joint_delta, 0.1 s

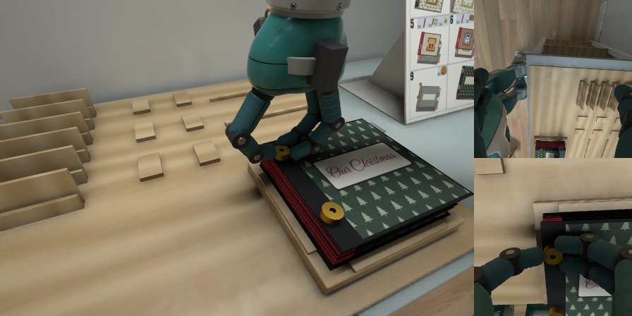R joints 53 48 -48 123 67 -103 164, 354 -155 67, 0 0 -100, 0 -100 0, 11, tips 0 -16 130, 12 10 130, -12 13 131. L joints 111 106 -73 126 -59 102 47, 289 343 354, 1 0 -100, 100 0 1, 126, tips 0 75 145, 12 -74 147, -12 -74 147. Torso joints 482. Base. Head -22 42. Camera 186 -31 244, 69 -28 -67, -37 -93 0

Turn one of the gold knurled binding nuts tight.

R508509488503507511396507t500497499i500506500m500505500 L500500500500500500500500 B500500500 E500500
